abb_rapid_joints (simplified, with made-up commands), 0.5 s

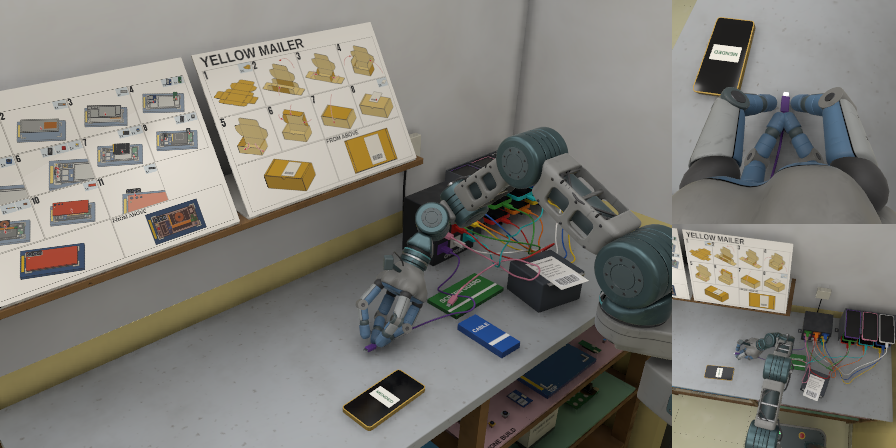R joints 62 34 58 86 -55 34 63, 344 -539 27, 70 12 -71, -37 -78 -50, 15, tips 0 -26 157, 26 0 157, 0 8 157, -8 0 157. Torso joints 578. Base. Camera 1098 218 854, -57 -67 -47, -76 66 -1
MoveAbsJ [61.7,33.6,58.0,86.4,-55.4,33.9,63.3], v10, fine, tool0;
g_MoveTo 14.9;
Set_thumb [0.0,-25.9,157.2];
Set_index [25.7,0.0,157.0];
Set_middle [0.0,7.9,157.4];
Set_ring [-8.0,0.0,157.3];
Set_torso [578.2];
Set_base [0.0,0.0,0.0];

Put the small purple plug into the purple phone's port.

MoveAbsJ [61.7,33.4,58.8,86.0,-55.2,33.6,63.1], v10, fine, tool0;
g_MoveTo 32.7;
Set_thumb [0.0,-26.0,157.2];
Set_index [25.8,0.0,156.9];
Set_middle [0.0,25.9,157.4];
Set_ring [-27.9,0.0,157.4];
